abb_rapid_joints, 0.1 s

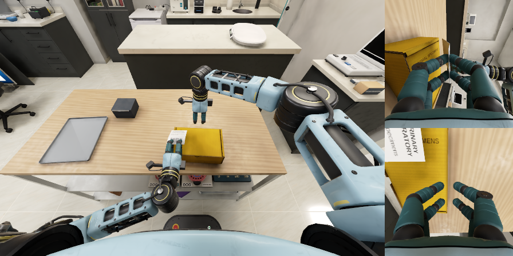R joints 90 9 -102 61 96 -80 53, 556 -32 145, 0 0 -100, 100 -3 0, 16, tips 19 -16 131, 19 16 131, -19 15 131, -19 -16 131. L joints 3 33 -65 128 -58 -71 -103, 418 69 147, 98 -5 -21, 21 -1 98, 0, tips 19 5 130, 19 -5 130, -19 -4 129, -19 8 129. Torso joints 753. Base. Head 0 52. Camera 128 1 626, 61 0 -79, 0 -100 0
T_ROB_R: MoveAbsJ [90.3,8.6,-101.7,60.7,95.9,-80.0,53.3], vmax, fine, tool0;
T_ROB_R: g_MoveTo 15.6;
T_ROB_R: Set_thumb [18.8,-16.1,131.1];
T_ROB_R: Set_index [18.6,15.7,131.1];
T_ROB_R: Set_middle [-18.6,15.5,131.0];
T_ROB_R: Set_ring [-18.6,-15.9,131.1];
T_ROB_L: MoveAbsJ [3.0,33.2,-65.5,127.9,-58.3,-70.8,-102.8], vmax, fine, tool0;
T_ROB_L: g_MoveTo 0.0;
T_ROB_L: Set_thumb [18.5,5.4,129.9];
T_ROB_L: Set_index [18.6,-5.2,130.3];
T_ROB_L: Set_middle [-18.6,-3.5,129.2];
T_ROB_L: Set_ring [-18.6,7.5,129.2];
Set_torso [752.6];
Set_base [0.0,0.0,0.0];
Set_head [-0.1,52.1];

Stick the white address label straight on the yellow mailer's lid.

T_ROB_R: MoveAbsJ [90.4,8.7,-101.7,60.9,95.9,-80.0,53.4], vmax, fine, tool0;
T_ROB_R: g_MoveTo 16.3;
T_ROB_R: Set_thumb [18.8,-16.4,131.0];
T_ROB_R: Set_index [18.6,16.5,131.2];
T_ROB_R: Set_middle [-18.6,15.8,131.1];
T_ROB_R: Set_ring [-18.6,-15.7,131.3];
T_ROB_L: MoveAbsJ [5.9,17.4,-69.9,117.9,-59.9,-74.2,-108.1], vmax, fine, tool0;
T_ROB_L: Set_thumb [18.5,-9.5,122.4];
T_ROB_L: Set_index [18.6,16.9,116.9];
T_ROB_L: Set_middle [-18.6,15.6,117.6];
T_ROB_L: Set_ring [-18.6,-10.4,119.2];
Set_base [-0.1,-0.1,0.0];
